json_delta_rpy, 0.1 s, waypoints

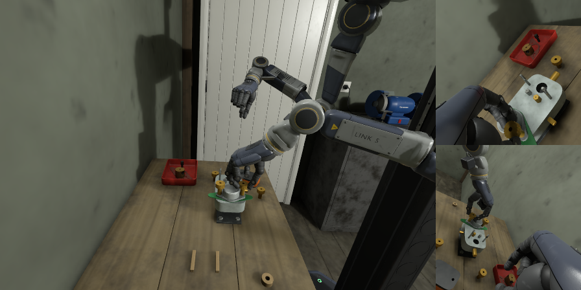R 396 -257 227, 16 27 -95, 48 82 31, 10, tips 15 29 125, 15 65 125, 6 43 74, -10 40 66, -21 39 59. L 426 39 115, 0 0 -100, -93 36 0, 17, tips 16 -32 124, 24 -65 125, 6 -63 125, -10 -42 58, -21 -40 53. Base. Camera 534 518 430, -6 -92 -39, -100 4 6

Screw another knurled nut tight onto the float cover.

{"right": {"position": {"x": -0.9, "y": -0.1, "z": -0.1}, "thumb": {"thumb_x": 0.1, "thumb_y": -0.9, "thumb_z": 0.0}, "index": {"index_x": -0.5, "index_y": 0.4, "index_z": 0.9}, "middle": {"middle_x": -0.1, "middle_y": 0.2, "middle_z": 0.2}, "ring": {"ring_x": 0.0, "ring_y": 0.0, "ring_z": 0.1}, "little": {"little_x": 0.1, "little_y": -0.7, "little_z": -0.8}}, "left": {"position": {"x": -0.1, "y": -0.8, "z": -0.4}, "rotation": {"roll": 0.0, "pitch": 0.1, "yaw": -21.5}, "grip": 0.03, "thumb": {"thumb_x": 0.2, "thumb_y": -14.6, "thumb_z": -4.8}, "index": {"index_x": -1.6, "index_y": 8.4, "index_z": -2.4}, "middle": {"middle_x": -0.8, "middle_y": 6.3, "middle_z": -2.1}, "ring": {"ring_x": -0.1, "ring_y": -0.7, "ring_z": -1.6}, "little": {"little_x": 0.5, "little_y": 0.1, "little_z": 0.1}}, "base": {"forward": 0.0, "left": 0.3, "turn_left": 0.0}}
